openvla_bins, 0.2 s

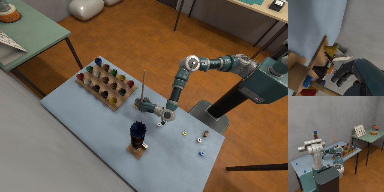R -15 25 910, -31 -64 70, -95 25 -20, 40, tips 15 19 124, 23 75 126, 7 74 126, -10 41 64, -21 40 59. Base. Camera 898, 6 -49 -87

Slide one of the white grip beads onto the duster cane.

128 128 127 128 128 128 106 128 128 128 128 128 128 128 128 128 128 128 128 128 127 128 128 128 128
